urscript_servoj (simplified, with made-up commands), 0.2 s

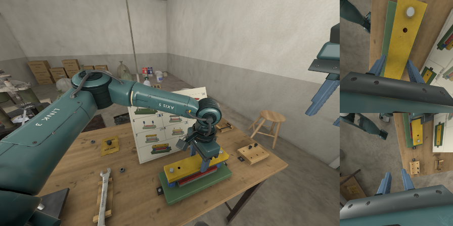R joints 138 50 -100 102 -54 109 -70, 368 -233 355, 0 0 -100, 81 58 0, 29. L joints 104 12 -102 100 -78 79 30, 394 -18 107, 0 -1 -100, 82 57 0, 58. Torso joints 373. Base. Camera 117 21 473, 83 20 -53, 23 -97 0
right: servoj([2.4017, 0.8744, -1.7482, 1.7847, -0.9437, 1.9058, -1.2227])
right: rq_move(189)
left: servoj([1.8138, 0.2159, -1.7805, 1.7458, -1.3597, 1.3721, 0.5239])
left: rq_move(121)
set_torso([0.373])
set_base([0.000, 0.000, 0.0000])

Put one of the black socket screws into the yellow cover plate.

right: servoj([2.3340, 0.8832, -1.7581, 1.7784, -1.0108, 1.8678, -1.3109])
left: servoj([1.8604, 0.2646, -1.7420, 1.7742, -1.3114, 1.4204, 0.5053])
set_base([0.000, 0.000, -0.0001])
